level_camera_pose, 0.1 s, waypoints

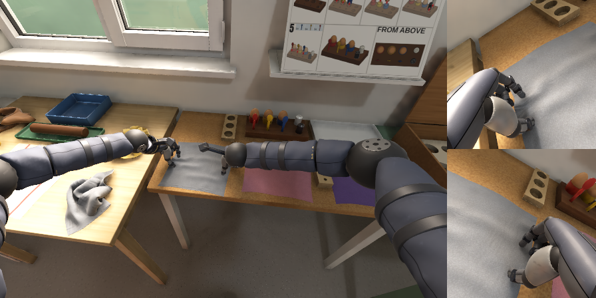R 4 602 489, -21 98 3, 18 1 98, 26, tips 15 18 125, 15 75 126, 6 43 74, -10 40 66, -21 39 60. L -195 602 524, 20 98 -5, -18 -2 -98, 21, tips 15 -22 125, 18 -73 125, 6 -44 74, -10 -40 66, -22 -39 60. Base. Head 6 46. Camera 617, 0 72 70, 100 0 0
R501650372479598503518501598026t500500500i500500500m500500500r500500500l500500500 L451651381520598495482498402021t500500500i500500500m500500500r500500500l500500500 B500500500 E500500

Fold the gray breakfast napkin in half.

R501652372480598503518501598027t500499500i500502500r500500499l501500498 L451652381520598494482498402004t502484498i501505500m499500500 B499500500 E497500
